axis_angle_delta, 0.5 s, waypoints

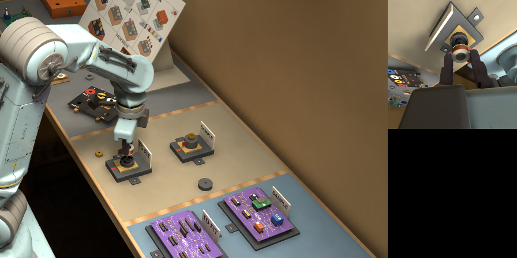R 410 82 79, 0 0 -100, -61 -79 0, 28. Camera -133 -1016 1057, 44 67 -60, 87 -49 9

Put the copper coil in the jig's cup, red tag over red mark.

position: 0.0 -0.1 -1.4; rotation: 0.00 -0.01 -1.00 1.0; gripper: 2.3
